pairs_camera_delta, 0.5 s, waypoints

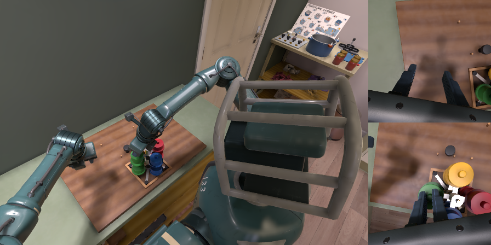R -180 111 812, -41 55 73, 40 -61 68, 11. L -367 144 774, -24 42 87, 90 -24 37, 50. Base. Camera 849, 9 -70 -71

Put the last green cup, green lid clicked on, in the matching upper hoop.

R: position x=-1 y=+10 z=+8 rotation rx=-0.3 ry=+0.7 rz=-0.2 grip=-11 | L: position x=+0 y=+0 z=+0 rotation rx=-0.3 ry=+0.0 rz=+0.0 | base forward=+0 left=+0 turn_left=+0.0
